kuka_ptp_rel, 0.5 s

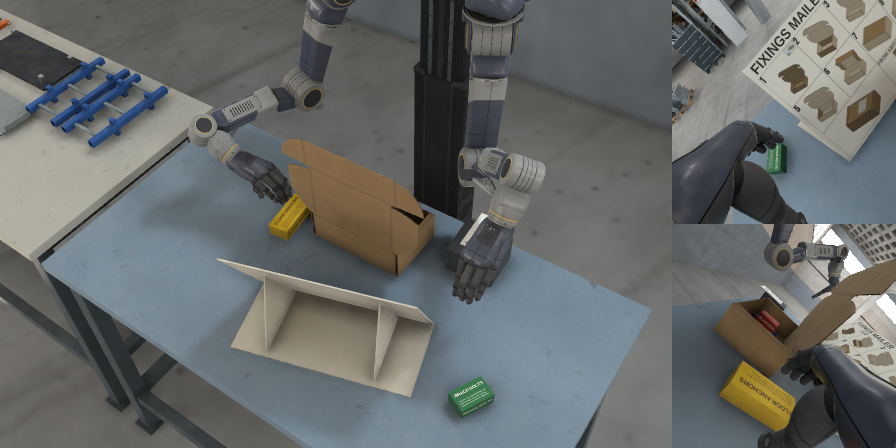R joints 28 26 -11 66 62 -110 -104, 439 -175 927, 0 38 -93, -13 92 38, 77, tips 15 1 125, 21 92 126, 4 92 125, -13 94 122, -27 94 107. L joints 29 30 13 97 19 -99 -38, 475 414 1046, 0 0 -100, -100 7 0, 96, tips 15 12 123, 21 -106 124, 4 -106 125, -13 -107 122, -28 -104 102. Torso joints 708. Base. Camera 1376 838 2284, -51 -44 -74, -60 80 -7

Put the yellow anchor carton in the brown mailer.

R: PTP_REL {A1 -3.37, A2 -2.61, A3 -2.67, A4 4.53, A5 -5.01, A6 4.82, A7 3.66}
